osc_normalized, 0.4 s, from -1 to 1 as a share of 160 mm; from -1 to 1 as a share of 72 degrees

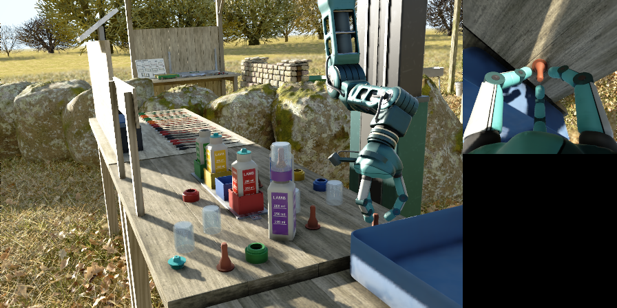R 208 365 857, 0 0 -100, -94 -33 0, 34, tips 0 -25 152, 22 13 153, -22 13 153. Base. Camera 813 1099 1250, -33 -91 -26, -93 36 -5

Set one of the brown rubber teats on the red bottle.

[-0.005, 0.003, -0.076, 0.000, 0.000, 0.000, 0.84, 0.000, 0.040, -0.011, -0.044, -0.027, -0.016, 0.042, -0.030, -0.016, 0.000, 0.000, 0.000]
